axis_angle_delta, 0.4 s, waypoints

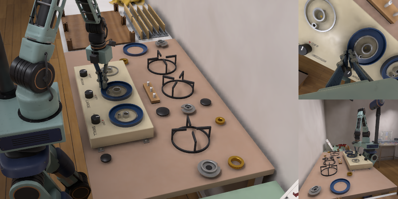R 291 288 85, 3 -2 -100, 77 -64 4, 3. Base. Camera 125 -1054 966, 22 78 -59, 96 -27 0

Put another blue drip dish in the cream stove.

position: 0.0 -0.1 0.0; rotation: -0.58 -0.79 0.20 0.2; gripper: 1.8
base: 0.0 0.0 0.0
